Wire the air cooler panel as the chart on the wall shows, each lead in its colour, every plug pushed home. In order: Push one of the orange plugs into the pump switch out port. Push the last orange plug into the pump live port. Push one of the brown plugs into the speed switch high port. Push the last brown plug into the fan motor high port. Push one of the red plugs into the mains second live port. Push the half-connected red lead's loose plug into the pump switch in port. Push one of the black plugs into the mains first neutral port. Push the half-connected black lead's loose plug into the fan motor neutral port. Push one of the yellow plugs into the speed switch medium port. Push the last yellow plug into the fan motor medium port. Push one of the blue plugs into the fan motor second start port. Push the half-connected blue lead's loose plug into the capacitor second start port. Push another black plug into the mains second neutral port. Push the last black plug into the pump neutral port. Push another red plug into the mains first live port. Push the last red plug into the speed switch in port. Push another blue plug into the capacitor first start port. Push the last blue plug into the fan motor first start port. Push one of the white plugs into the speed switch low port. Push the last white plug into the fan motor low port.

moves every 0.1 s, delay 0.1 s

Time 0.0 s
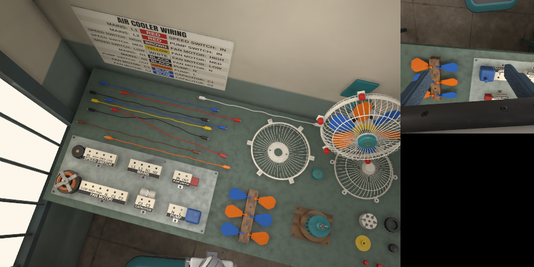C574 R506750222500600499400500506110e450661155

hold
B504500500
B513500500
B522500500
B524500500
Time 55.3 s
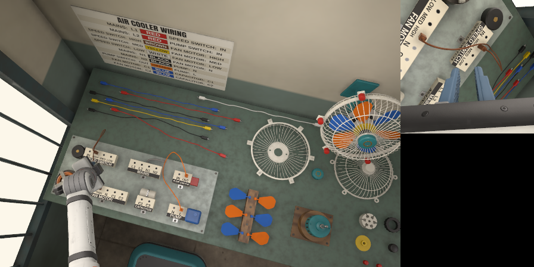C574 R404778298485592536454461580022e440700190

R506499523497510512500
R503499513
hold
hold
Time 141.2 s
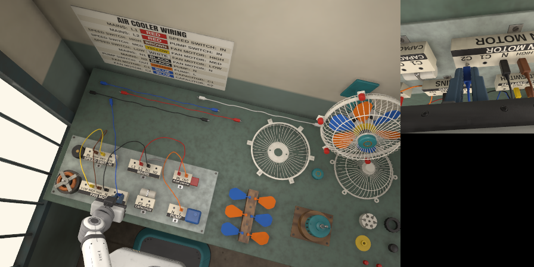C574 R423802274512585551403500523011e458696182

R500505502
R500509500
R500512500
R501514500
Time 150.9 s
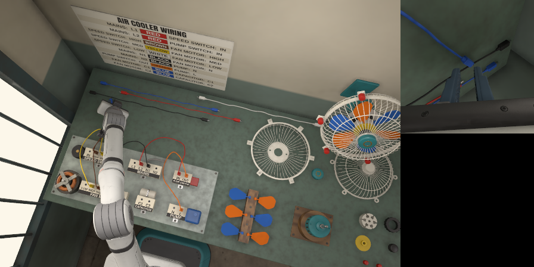C574 R404807369471575560417450523020e440722253

R500500500505487485500
R500501501505487485500
R499500501505487485500
R499500501504487485500
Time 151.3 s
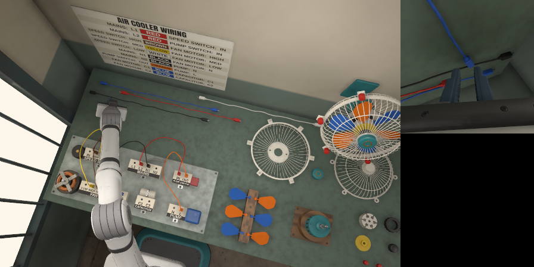C574 R404807370476576560405468502020e439722253

R499500500504487485500
R500500500505487485500
R499500501505487485500
R499499501504487485500
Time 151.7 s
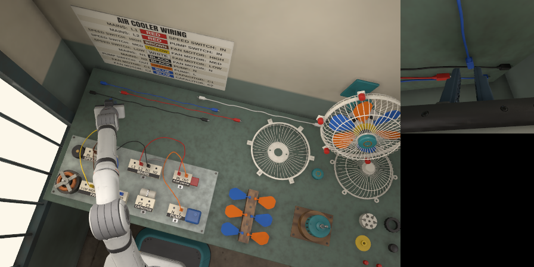C574 R404807370480576562402489483020e437722253

R500500501504487485500
R500500501504487485500
R500500500504488486500
R499500500502493491500
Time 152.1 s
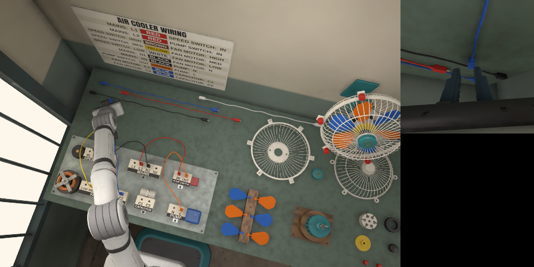C574 R404807370485576563407511465020e436723253

hold
hold
R500500500500500500500
R500500500500499499500
R500500500502495494500
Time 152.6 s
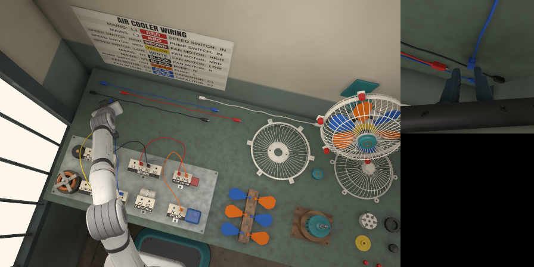C574 R404808370487576563409516461020e435723253

R500500500503490489500
R499500500503487485500
R500500501503487485500
R500500501504487485500
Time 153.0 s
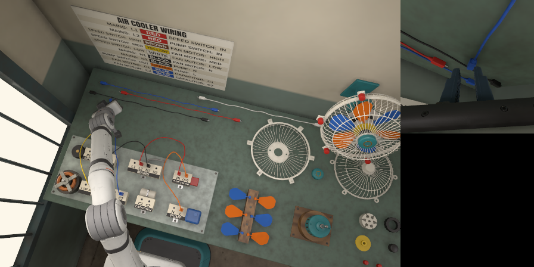C574 R404808370488576564415526454020e435723253

R500500501504487485500
R499500501504487484500
R499500501503487484500
R499500500503487485500
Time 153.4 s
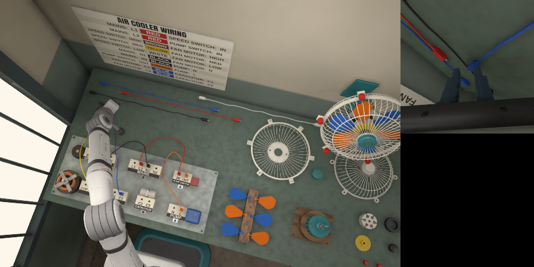C574 R403808371493574567436548440020e433723253

R500500500503487485500
R500500501503487484500
R500500501503487484500
R499501501502487485500
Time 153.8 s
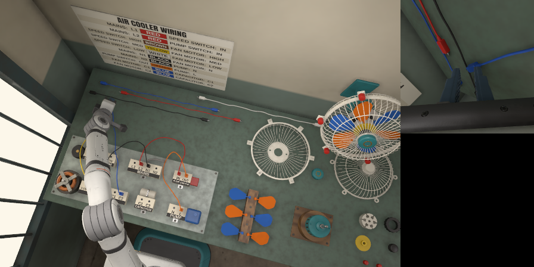C574 R403808371496572569460562433020e432723253

R499501500502488485500
R499500501503488484500
R499500500503487484500
R499500501503487485500
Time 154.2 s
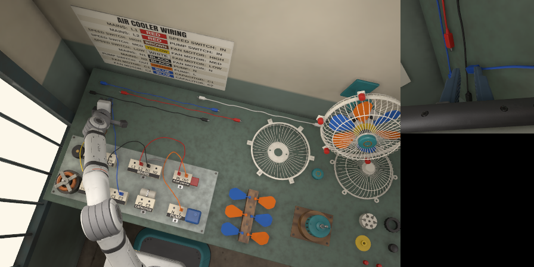C574 R403808372499570571487571431020e431724253

R500500501503487485500
R500500501502487484500
R500500500502487484500
R500501500502488484500
